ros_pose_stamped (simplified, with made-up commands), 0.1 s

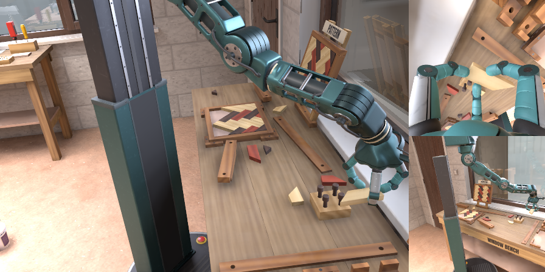R 640 11 926, 0 0 -100, -70 -72 0, 36, tips 0 -24 135, 24 14 137, -23 13 137. Base. Camera 797 -717 1479, -57 66 -48, 78 61 -10
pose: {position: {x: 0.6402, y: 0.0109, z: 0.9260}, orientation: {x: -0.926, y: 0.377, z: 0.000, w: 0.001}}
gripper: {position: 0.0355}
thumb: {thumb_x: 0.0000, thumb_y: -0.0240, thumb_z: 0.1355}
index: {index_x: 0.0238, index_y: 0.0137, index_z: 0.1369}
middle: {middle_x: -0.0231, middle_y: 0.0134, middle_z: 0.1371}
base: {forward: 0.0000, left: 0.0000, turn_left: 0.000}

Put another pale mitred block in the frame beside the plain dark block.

pose: {position: {x: 0.6377, y: 0.0120, z: 0.9299}, orientation: {x: -0.929, y: 0.369, z: 0.000, w: 0.001}}
gripper: {position: 0.0208}
thumb: {thumb_x: 0.0000, thumb_y: -0.0232, thumb_z: 0.1343}
index: {index_x: 0.0178, index_y: 0.0107, index_z: 0.1335}
middle: {middle_x: -0.0171, middle_y: 0.0104, middle_z: 0.1337}
base: {forward: 0.0002, left: 0.0000, turn_left: 0.000}
